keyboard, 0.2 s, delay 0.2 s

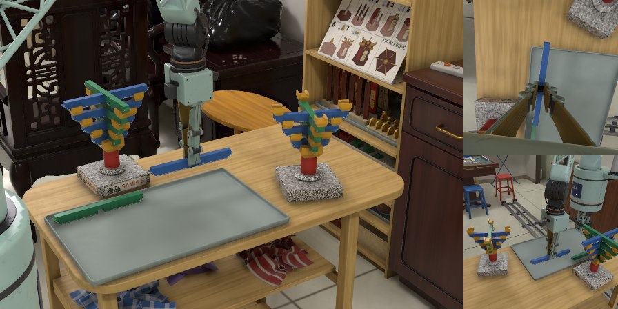R -111 818 1730, 1 100 1, 49 0 -87, 15. Base. Camera 923, 0 43 90, 100 1 0

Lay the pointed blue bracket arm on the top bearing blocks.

> d20 r44 e2 x15
